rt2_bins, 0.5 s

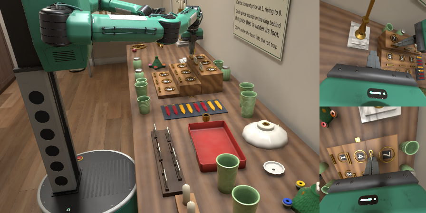R 647 187 900, 1 16 -99, 100 -1 1, 1. L 562 356 945, 66 -26 -70, -8 -96 27, 0. Base. Camera 304 -1229 1313, 9 89 -46, 99 -14 -6

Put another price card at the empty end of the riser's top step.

0 128 127 128 128 128 128 255 128 128 128 128 128 128 254 128 128 128
